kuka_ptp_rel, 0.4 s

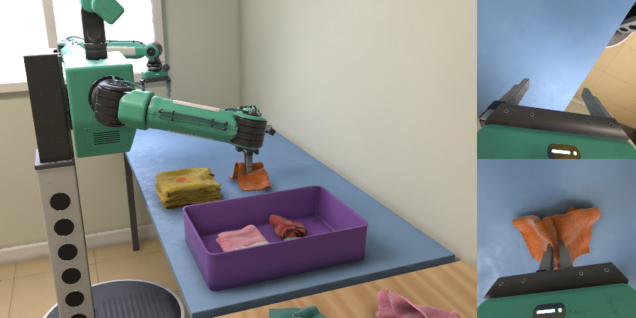R joints 78 27 -94 99 78 -83 75, 556 -71 57, 0 0 -100, -4 -100 0, 12. L joints 65 108 -61 129 99 -89 -53, 329 509 233, 0 0 -100, -97 -24 0, 110. Torso joints 634. Base. Camera -58 -1732 740, 31 89 -34, 94 -33 -2

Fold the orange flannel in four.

R: PTP_REL {A1 3.61, A2 1.06, A3 1.67, A4 1.81, A5 3.63, A6 -2.87, A7 1.54}
R: GRIP(6.8)
